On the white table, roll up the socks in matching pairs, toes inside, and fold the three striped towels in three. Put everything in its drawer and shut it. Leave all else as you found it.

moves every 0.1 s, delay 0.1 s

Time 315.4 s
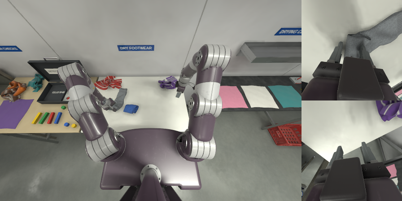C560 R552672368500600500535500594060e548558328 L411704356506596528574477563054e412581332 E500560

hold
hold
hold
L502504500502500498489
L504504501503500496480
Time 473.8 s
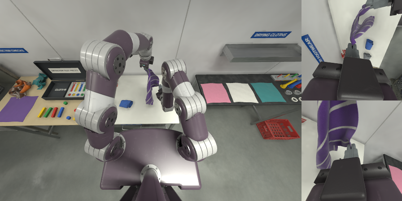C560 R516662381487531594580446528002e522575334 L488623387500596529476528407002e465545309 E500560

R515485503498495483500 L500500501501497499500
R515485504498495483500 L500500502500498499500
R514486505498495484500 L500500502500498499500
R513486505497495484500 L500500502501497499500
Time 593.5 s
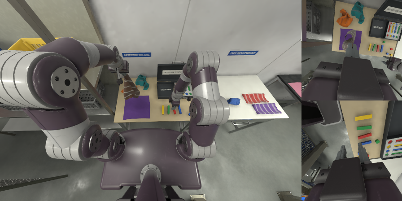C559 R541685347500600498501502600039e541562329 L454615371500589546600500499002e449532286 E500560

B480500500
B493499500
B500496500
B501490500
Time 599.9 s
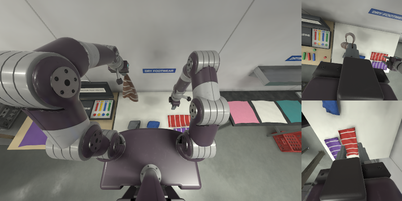C560 R541686344500600497501503600039e541561323 L454616368500589545600500499002e449532279 E500560

hold
hold
hold
hold
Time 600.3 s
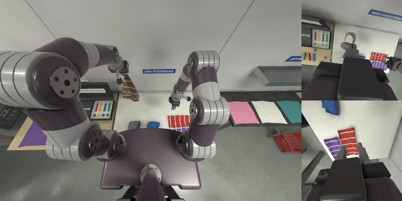C560 R541685345500600497501503600039e541562326 L454615370500589546600500499002e449532283 E500560

hold
hold
hold
hold
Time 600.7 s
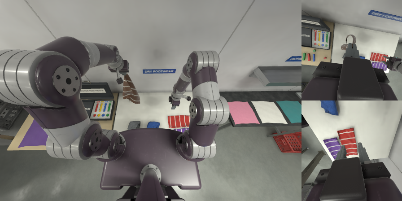C560 R541686345500600497501503600039e541562325 L454616370500589545600500499002e449532282 E500560

hold
hold
hold
hold
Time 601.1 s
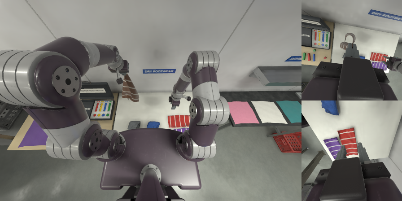C560 R541685345500600497501503600039e541562326 L454615370500589545600500499002e449532283 E500560

hold
hold
hold
hold
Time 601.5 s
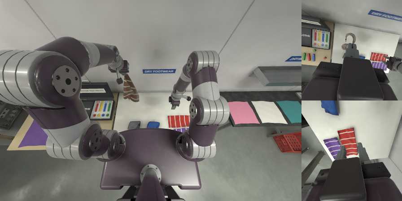C560 R541686345500600497501503600039e541562325 L454615370500589545600500499002e449532282 E500560

hold
hold
hold
hold
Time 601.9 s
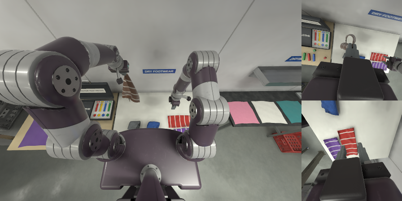C560 R541686345500600497501503600039e541562325 L454615370500589545600500499002e449532282 E500560

hold
hold
hold
hold
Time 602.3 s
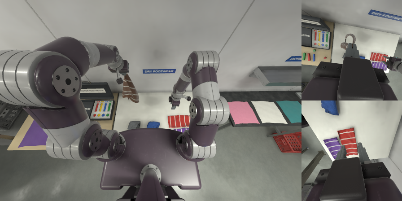C560 R541685345500600497501503600039e541562325 L454615370500589545600500499002e449532282 E500560

hold
hold
hold
hold
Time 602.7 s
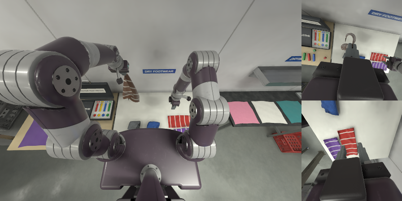C560 R541686345500600497501503600039e541562325 L454615370500589545600500499002e449532282 E500560

hold
hold
hold
hold
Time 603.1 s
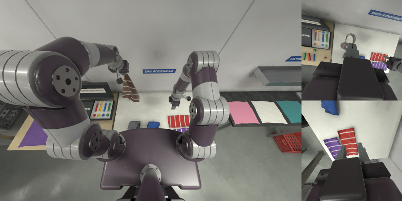C560 R541686345500600497501503600039e541562325 L454615370500589545600500499002e449532282 E500560

hold
hold
hold
hold
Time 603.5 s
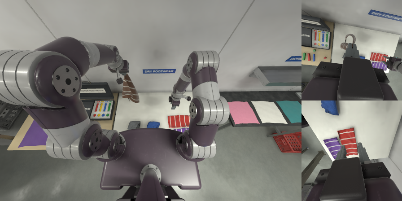C560 R541686345500600497501503600039e541562325 L454615370500589545600500499002e449532282 E500560

hold
hold
hold
hold
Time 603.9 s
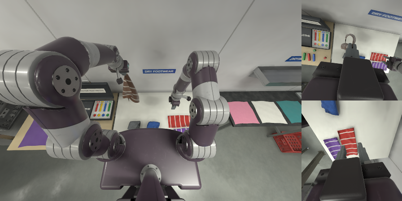C560 R541686345500600497501503600039e541562325 L454615370500589545600500499002e449532282 E500560

hold
hold
hold
hold
